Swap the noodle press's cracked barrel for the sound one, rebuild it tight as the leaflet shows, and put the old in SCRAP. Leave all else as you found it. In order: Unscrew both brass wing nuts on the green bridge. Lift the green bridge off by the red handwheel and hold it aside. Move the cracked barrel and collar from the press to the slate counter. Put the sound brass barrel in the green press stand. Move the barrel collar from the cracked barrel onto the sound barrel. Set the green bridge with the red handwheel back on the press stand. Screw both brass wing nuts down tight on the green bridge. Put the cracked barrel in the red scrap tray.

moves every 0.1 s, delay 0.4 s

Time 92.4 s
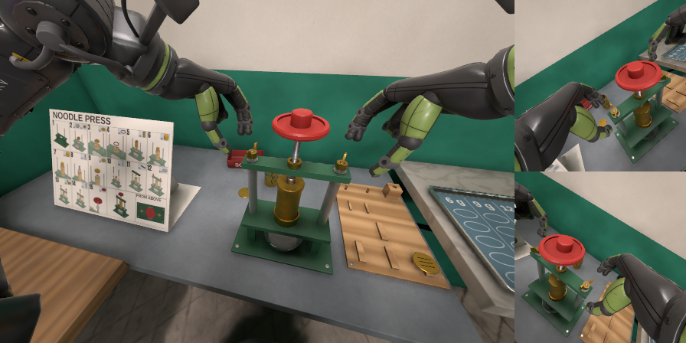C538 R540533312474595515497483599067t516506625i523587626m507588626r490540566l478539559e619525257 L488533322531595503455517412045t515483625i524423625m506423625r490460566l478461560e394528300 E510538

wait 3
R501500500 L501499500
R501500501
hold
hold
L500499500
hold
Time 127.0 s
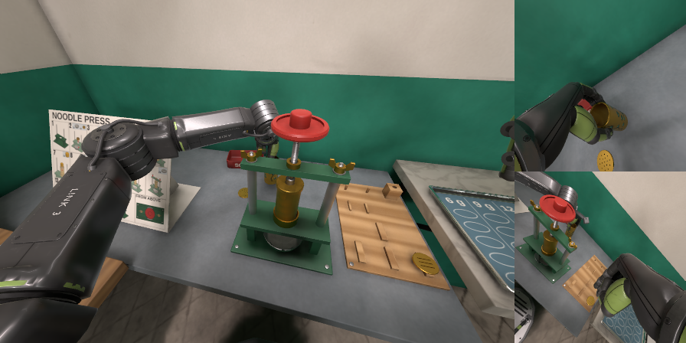C538 R560523285500600500496500600000t521544580i518548625m506544575r490540566l478538560e621519242 L509579379500600500487500401043t515488624i524429625m506431626r490459557l478459552e435539321 E510538

L473497529501483500500
L473498528501483500500
L472498528501483500500
L473498528501484500500
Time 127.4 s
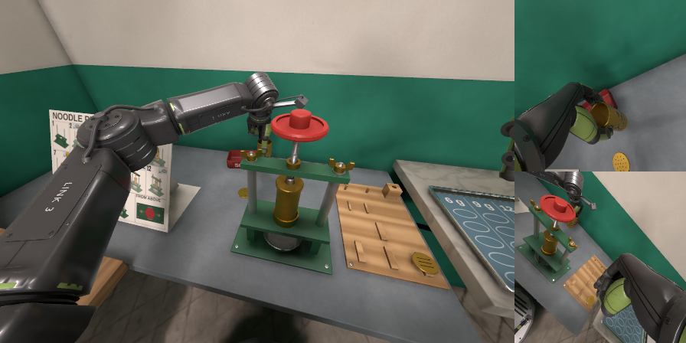C538 R560523286500600500496500600000t521544580i518548625m506544575r490540566l478538560e621519242 L501572388500600499506499400042t516487624i524429626m505431626r490458556l478458551e438535321 E510538

L474498528501484500500
L479498522500487500500
L485498515500491500500
L492497507501495501500
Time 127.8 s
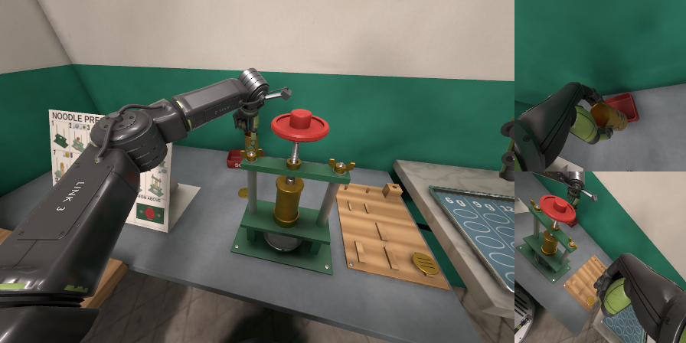C538 R560523285500600500496500600000t521544580i518548625m506544575r490540566l478538560e621519242 L489572401500600500531500405042t516487624i524429626m505431626r490458556l478458551e444536321 E510538

hold
hold
hold
hold
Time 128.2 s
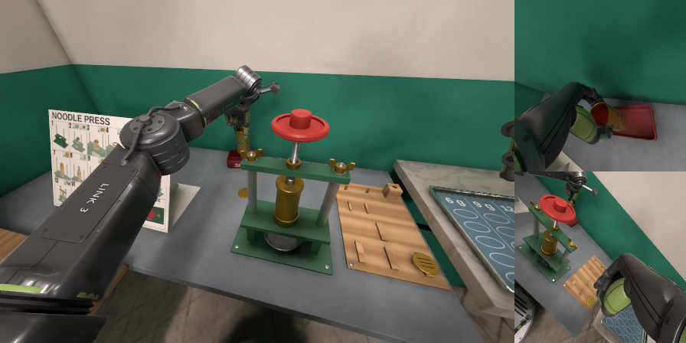C538 R560523285500600500496500600000t521544580i518548625m506544575r490540566l478538560e621519242 L483573408500600500545500411042t516487624i524429626m505431626r490458556l478458551e454537321 E510538

L499498499
hold
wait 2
L499507497t500474496r500499500
L499516496501500499500
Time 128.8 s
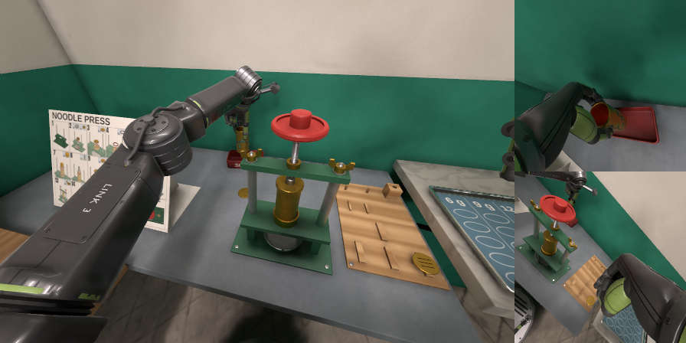C538 R560523285500600500496500600000t521544580i518548625m506544575r490540566l478538560e621519242 L483573409500600500545500411042t516487624i524429626m505431626r490458556l478458551e455537321 E510538

L498520497
L498519498
L499515499
L499510499
R499499499 L499507498
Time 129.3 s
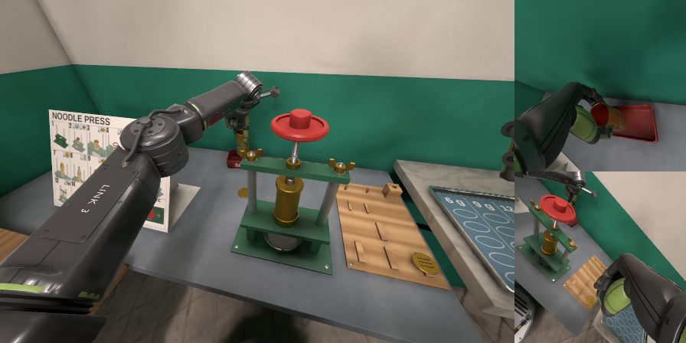C538 R560523285500600500496500600000t521544580i518548625m506544575r490540566l478538560e621519242 L483579408500600501545501411042t515487625i524429625m505431626r490457556l478458551e450539322 E510538

L499505499
L499502499
hold
L499498499
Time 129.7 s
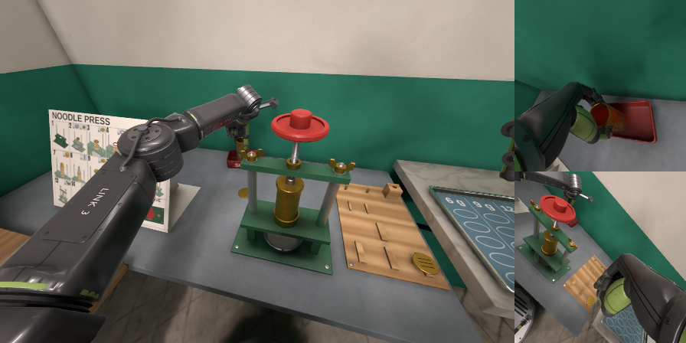C538 R560523285500600500496500600000t521544580i518548625m506544575r490540566l478538560e621519242 L483585408500600501545501411042t515487625i524429625m505431626r490457556l478458551e448542322 E510538

hold
L499499499t501480497i499509498m500509497
L499498499t500493499i500503499m500503499
L499496499t500501500i500499500m500499500
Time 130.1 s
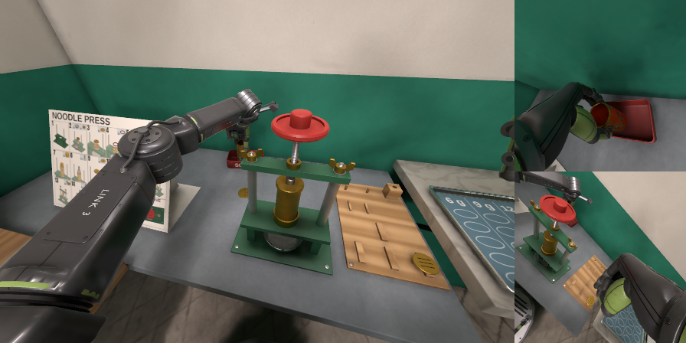C538 R560523286500600500496500600000t521544580i518548625m506544575r490540566l478538560e621519242 L483586408500600501545501411042t514487625i524429625m505431626r490457556l478458551e448543322 E510538

Lt500503500i500497500m500497500
Lt500505500i500495500m500495500
Lt501512500i500484500m500480499r500502503l500502504
Lt501508500i500487500r500503504l500501503
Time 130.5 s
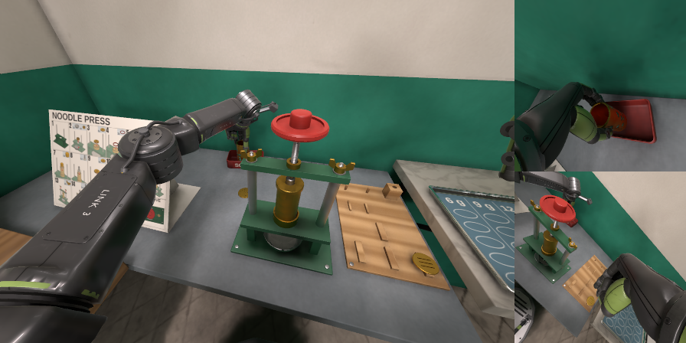C538 R560523286500600500496500600000t521544580i518548625m506544575r490540566l478538560e621519242 L483587408500600501545501411044t514488624i524428625m505431626r490457556l478458551e448543322 E510538

Lt500501500m501489499r500502506l501502506
Lt500496500m501499500l501500503
L499494499t500496500l500500503
L499485499r500500502l500500502
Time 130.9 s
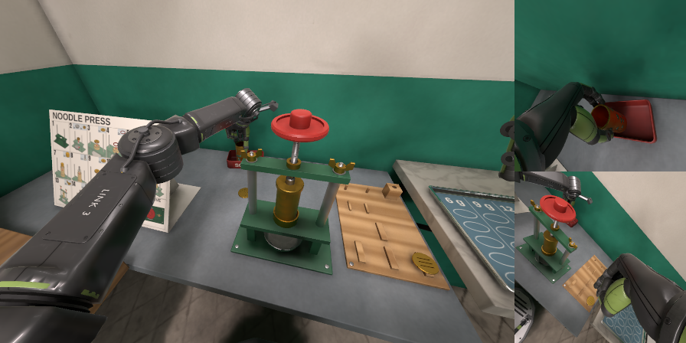C538 R560523286500600500496500600000t521544580i518548625m506544575r490540566l478538560e621519242 L483586408500600501545501411065t515497625i524417626m505417626r490458558l478460553e448543323 E510538

L499474498500501500500r500500502
L499464496r500500502
L498460490500505500500r500500502l501500501
L498461480500510500500
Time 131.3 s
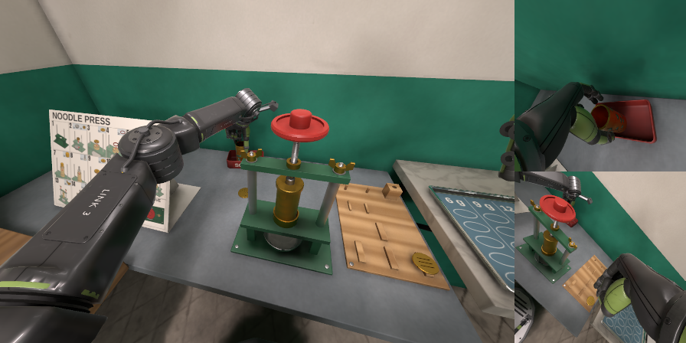C538 R560523286500600500496500600000t521544580i518548625m506544575r490540566l478538560e621519242 L483584408500600501545501411068t515495625i524413626m506412626r490460563l478460557e449541322 E510538

L496465471499514500500
L497467466499516500500
L497468466499517500500
L498469467499517499500
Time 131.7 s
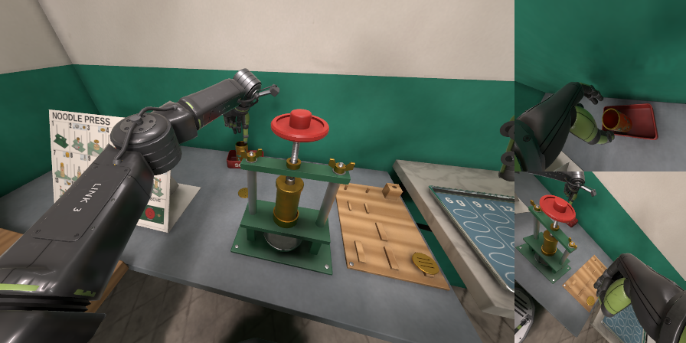C538 R560524286500600500496500600000t521544580i518548625m506544575r490540566l478538560e621519242 L482569405500600501540501408067t515494625i524413626m506412626r490460565l479460559e443533321 E510538

L498474471499514499500
L498481478499511500500
L499487486499507500500
hold
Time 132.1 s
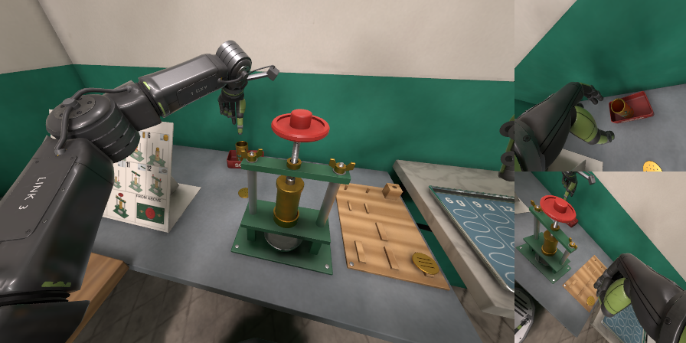C538 R560523286500600500496500600000t521544580i518548625m506544575r490540566l478538560e622519242 L482555391500600501516501401067t515494625i524413626m506412626r490460566l479460559e428527317 E510538

hold
hold
hold
hold
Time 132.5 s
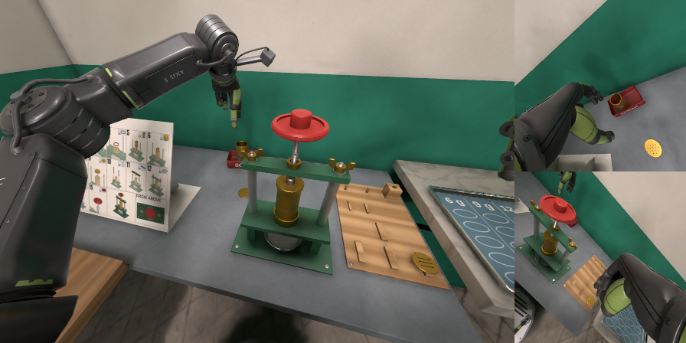C538 R561523286500600500496500600000t521544580i518548625m506544575r490540566l478538560e622519242 L481548383500600500502500400067t515494625i524413626m506412626r490460566l479460559e423525315 E510538

L499499499
hold
hold
hold
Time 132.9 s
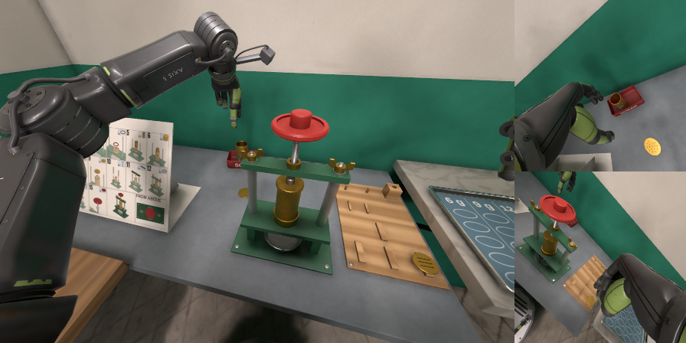C538 R561523286500600500496500600000t521544580i518548625m506544575r490540566l478538560e622519242 L481548383500600500503500400067t515494625i524413626m506412626r490460566l479460559e423525315 E510538

hold
hold
hold
hold
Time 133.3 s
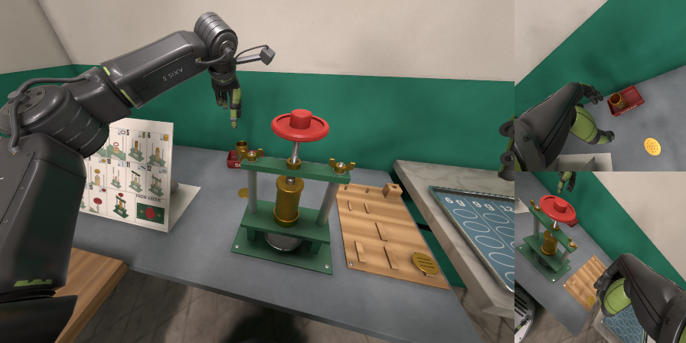C538 R560523286500600500496500600000t521544580i518548625m506544575r490540566l478538560e622519242 L481548383500600500503500400067t515494625i524413626m506412626r490460566l479460559e423525315 E510538

hold
hold
hold
hold
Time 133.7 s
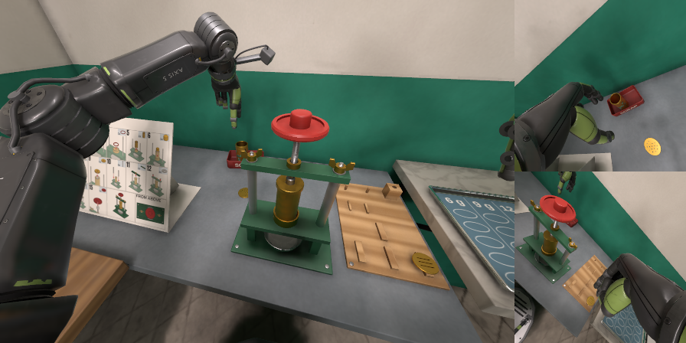C538 R560523286500600500496500600000t521544580i518548625m506544575r490540566l478538560e622519242 L481548383500600500503500400067t515494625i524413626m506412626r490460566l479460559e423525315 E510538

done
